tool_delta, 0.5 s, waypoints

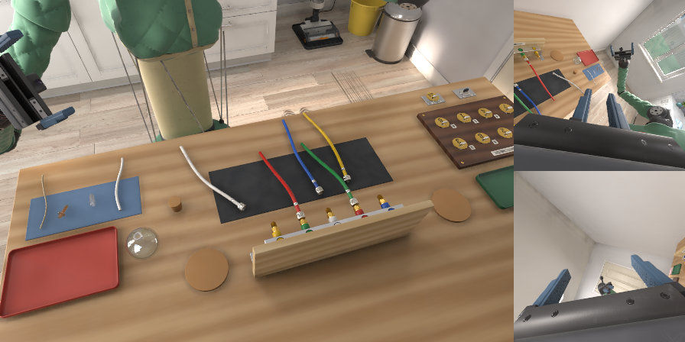R -323 318 403, 82 -52 -23, 40 81 -43, 110. L 75 233 635, -72 51 -47, -69 -46 55, 28. Camera 675, 1 81 59, 100 -1 0

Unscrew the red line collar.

R496535516492512521420 L530466585514484475500
